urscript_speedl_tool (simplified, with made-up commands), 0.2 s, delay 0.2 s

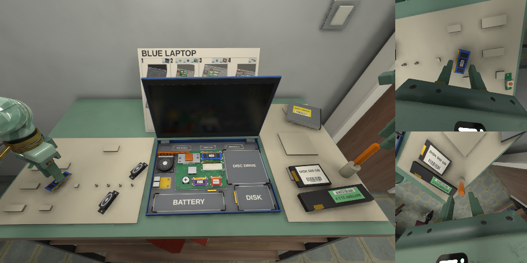R 469 327 278, 1 100 0, 54 0 84, 34. L -426 464 253, 1 99 -17, -93 7 35, 38. Base. Head -1 47. Camera 508, 0 73 68, 100 0 0

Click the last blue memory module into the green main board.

right: speedl(in_tool([0.000, 0.000, 0.000, 0.00, 0.00, 0.00]), a=5)
right: rq_move(176)
left: speedl(in_tool([0.000, 0.000, 0.000, 0.00, 0.00, 0.00]), a=5)
left: rq_move(167)
set_base([0.000, 0.000, 0.00])
set_head([0.00, 0.00])
